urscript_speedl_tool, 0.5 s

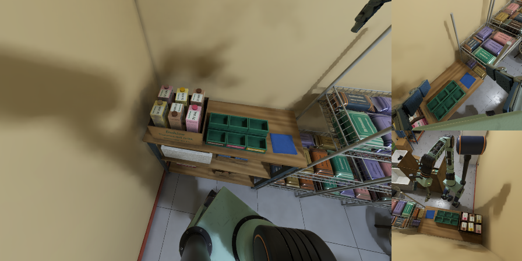R 400 138 294, 43 75 50, 75 1 -66, 138. Base. Head 40 58. Camera 721, 0 85 52, 100 0 0

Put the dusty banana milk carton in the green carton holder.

speedl(in_tool([0.001, -0.001, 0.001, 0.00, 0.00, 0.00]), a=5)
rq_move(0)
set_base([-0.047, 0.132, 0.377])
set_head([0.00, 0.00])
